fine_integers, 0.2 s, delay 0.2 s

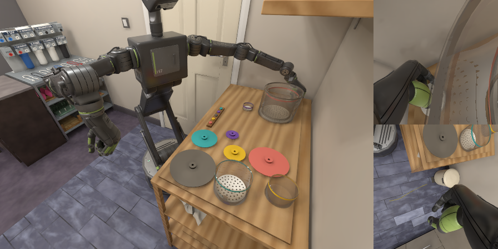R 500 -450 254, -13 -60 -79, 39 70 -59, 4, tips 16 33 124, 16 60 125, 7 44 74, -10 40 66, -22 39 59. L 508 704 43, 0 1 -100, -76 -65 -1, 3, tips 15 -35 124, 16 -61 125, 7 -44 66, -10 -41 58, -21 -40 53. Base. Camera 955 -405 635, -67 41 -62, 54 84 -3
50028,-45048,25441,6640,28938,-10096,361,1558,3328,12440,1611,5976,12513,661,4403,7436,-1005,4016,6591,-2160,3862,5903,50763,70399,4287,-28468,13136,17,258,1470,-3478,12416,1554,-6059,12501,678,-4415,6590,-961,-4070,5823,-2141,-4016,5316,0,0,0

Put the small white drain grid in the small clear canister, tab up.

49993,-45055,25455,6642,28943,-10079,350,1575,3296,12440,1604,5928,12511,660,4423,7423,-1009,3978,6574,-2095,3885,5830,48900,69444,4270,-26722,16435,17,34,1585,-4705,12046,1758,-4827,12077,676,-4411,6351,-1014,-4156,5647,-2130,-4081,5164,13,-10,2
